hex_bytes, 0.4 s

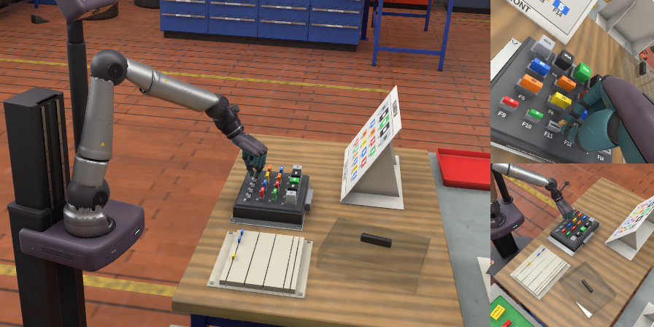R 56 850 1816, 3 100 -2, 96 -3 -26, 0, tips 15 39 124, 17 55 125, 7 45 63, -10 43 56, -22 41 51. Base. Camera 935, 1 41 91, 100 -3 0

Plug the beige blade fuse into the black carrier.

80C8058077F080A808FFF810804804800800800800800800800800800800800800800800800
